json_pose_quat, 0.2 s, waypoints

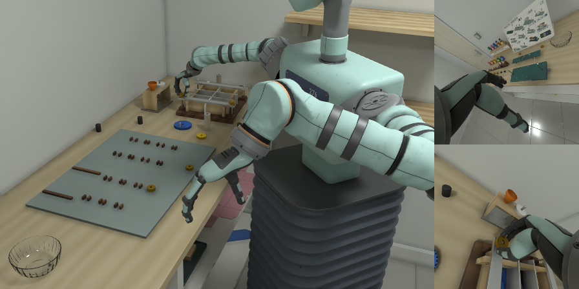R 121 -797 89, 3 4 -100, 39 -92 -3, 18, tips 10 25 104, 20 56 105, 5 55 104. L 483 314 361, 0 0 -100, -100 0 0, 81, tips 13 10 103, 18 -89 104, 3 -90 105. Base. Camera 754 893 828, -38 -79 -48, -91 42 2
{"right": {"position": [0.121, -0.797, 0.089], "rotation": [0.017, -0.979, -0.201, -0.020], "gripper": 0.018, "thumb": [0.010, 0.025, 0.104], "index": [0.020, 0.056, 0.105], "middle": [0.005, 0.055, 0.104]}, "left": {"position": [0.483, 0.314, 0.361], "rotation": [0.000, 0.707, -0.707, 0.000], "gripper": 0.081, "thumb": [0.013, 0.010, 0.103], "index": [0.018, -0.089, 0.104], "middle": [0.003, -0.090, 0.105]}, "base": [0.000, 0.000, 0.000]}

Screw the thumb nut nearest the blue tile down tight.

{"right": {"position": [0.124, -0.798, 0.090], "rotation": [0.021, -0.999, 0.019, -0.021], "gripper": 0.003, "thumb": [0.016, 0.041, 0.099], "index": [0.018, 0.046, 0.103], "middle": [0.005, 0.048, 0.102]}, "left": {"position": [0.483, 0.314, 0.362], "rotation": [0.000, 0.708, -0.707, 0.000]}}
